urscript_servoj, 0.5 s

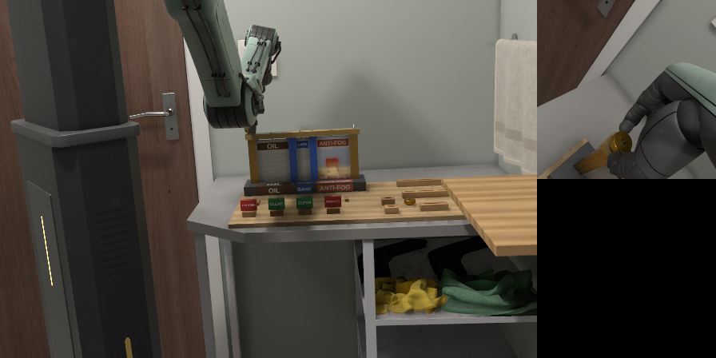R joints -44 32 85 16 -82 -25, 513 520 197, 2 1 -100, 32 95 1, 15, tips 20 31 148, 22 77 150, 8 53 85, -13 50 75. Torso joints 721. Base. Camera -390 -937 444, 53 82 -23, 83 -56 -7
servoj([-0.7690, 0.5511, 1.4762, 0.2795, -1.4273, -0.4359])
rq_move(222)
set_thumb([0.020, 0.031, 0.148])
set_index([0.022, 0.077, 0.150])
set_middle([0.008, 0.053, 0.085])
set_ring([-0.013, 0.050, 0.075])
set_torso([0.721])
set_base([0.000, 0.000, 0.0000])

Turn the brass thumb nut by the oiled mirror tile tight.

servoj([-0.7692, 0.5513, 1.4765, 0.2786, -1.4278, -0.4353])
rq_move(255)
set_thumb([0.006, 0.045, 0.148])
set_index([0.036, 0.064, 0.149])
set_base([0.000, 0.000, -0.0003])
